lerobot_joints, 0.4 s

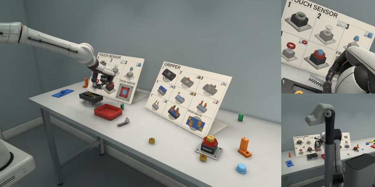R joints 19 6 106 23 37 -33, 666 -100 116, 10 26 -96, 97 -23 4, 0, tips 25 52 155, 26 77 157, 9 64 89, -14 61 79, -31 59 72. Torso joints 339. Base. Camera -186 -874 521, 80 47 -37, 50 -87 -1
{"j1.pos": 19.4, "j2.pos": 6.2, "j3.pos": 106.3, "j4.pos": 23.1, "j5.pos": 37.5, "j6.pos": -33.3, "grip.pos": 0, "thumb_x.pos": 25.2, "thumb_y.pos": 51.8, "thumb_z.pos": 155.3, "index_x.pos": 26.3, "index_y.pos": 77.3, "index_z.pos": 157.3, "middle_x.pos": 9.5, "middle_y.pos": 64.0, "middle_z.pos": 89.2, "ring_x.pos": -14.2, "ring_y.pos": 61.3, "ring_z.pos": 79.2, "little_x.pos": -31.2, "little_y.pos": 59.5, "little_z.pos": 71.9, "t1.pos": 339.1, "forward.pos": 0.0, "left.pos": 0.0, "turn_left.pos": 0.0}

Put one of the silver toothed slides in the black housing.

{"j1.pos": 16.7, "j2.pos": 6.2, "j3.pos": 110.3, "j4.pos": 27.2, "j5.pos": 32.8, "j6.pos": -34.1, "grip.pos": 0, "thumb_x.pos": 28.5, "thumb_y.pos": 68.1, "thumb_z.pos": 147.0, "index_x.pos": 28.8, "index_y.pos": 63.3, "index_z.pos": 148.8, "middle_x.pos": 9.5, "middle_y.pos": 64.0, "middle_z.pos": 89.2, "ring_x.pos": -14.4, "ring_y.pos": 61.7, "ring_z.pos": 78.8, "little_x.pos": -30.6, "little_y.pos": 59.4, "little_z.pos": 71.9, "t1.pos": 339.1, "forward.pos": 0.0, "left.pos": 0.0, "turn_left.pos": 0.0}
